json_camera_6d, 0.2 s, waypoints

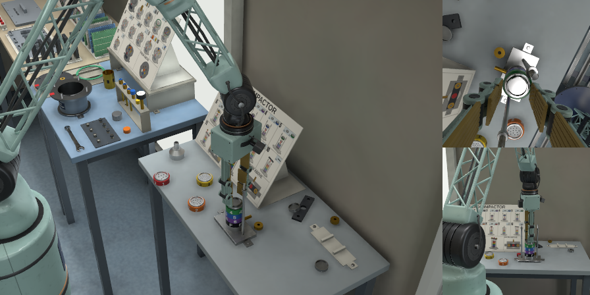R 40 133 1559, 0 79 61, -70 43 -57, 49. Camera 2047, 0 -79 -61
{"arm": {"position": [0.040, 0.133, 1.559], "rotation": [0.713, 0.428, -0.555, -0.701, 0.435, -0.565], "gripper": 0.049}}

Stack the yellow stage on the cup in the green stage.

{"arm": {"position": [0.028, 0.115, 1.566], "rotation": [0.715, 0.427, -0.553, -0.699, 0.435, -0.568], "gripper": 0.070}}
